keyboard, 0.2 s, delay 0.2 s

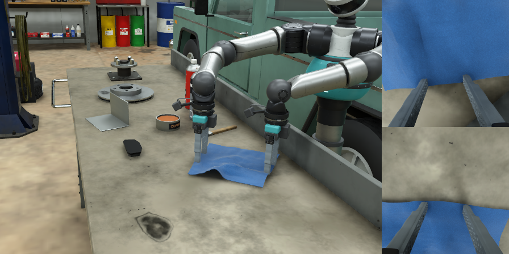R 46 526 1147, 0 100 0, 32 0 95, 62. L 250 524 1074, -1 100 0, 43 0 90, 61. Camera 542, 1 36 93, 100 -3 0

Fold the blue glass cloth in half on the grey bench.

R> d1 f2 L> f4
